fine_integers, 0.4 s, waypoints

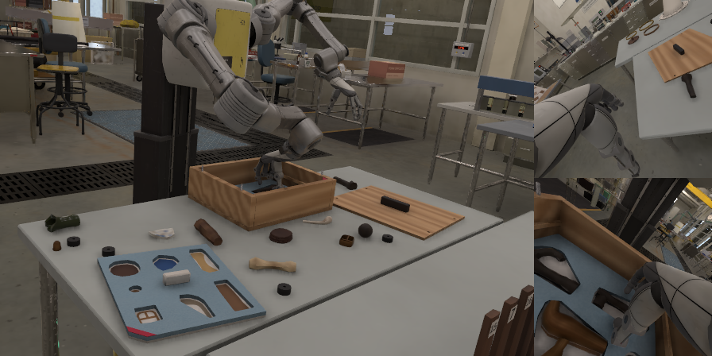R 329 -59 31, -7 -3 -100, -93 35 6, 32, tips 14 17 124, 16 85 125, 7 47 79, -11 44 70. L 378 484 214, 0 0 -100, -100 0 0, 104, tips 9 10 133, 25 -112 135, 6 -113 135, -11 -113 131. Base. Camera 951 -1424 529, -40 87 -30, 89 44 10
32876,-5879,3076,17437,-25186,-233,3233,1405,1724,12398,1623,8452,12535,677,4702,7882,-1076,4397,7032,37791,48353,21360,22198,-22220,32,10370,877,992,13309,2490,-11246,13485,648,-11257,13531,-1138,-11326,13128,0,0,0

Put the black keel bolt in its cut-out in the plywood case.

32981,-5865,15672,17437,-25184,-233,3293,1433,1730,12371,1603,8496,12576,677,4705,7999,-1079,4405,7052,37807,48372,21347,22194,-22215,38,10370,877,991,13309,2492,-11246,13485,648,-11257,13531,-1139,-11326,13128,-12,-14,2
